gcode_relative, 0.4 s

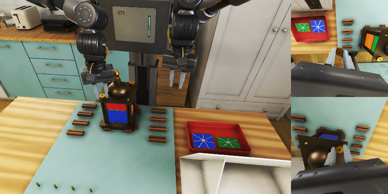R 516 -42 191, 0 0 -100, 45 -89 0, 23. L 457 240 243, 0 0 -100, -17 -98 0, 24. Base. Camera 1005 224 610, -77 -14 -63, -19 98 1

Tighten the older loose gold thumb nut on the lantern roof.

T1 G91 G1 X0.0 Y0.0 Z0.0 A0.0 B0.0 C0.0 S38.4
T2 G91 G1 X0.0 Y0.0 Z0.0 A0.0 B0.0 C0.0 S0.0
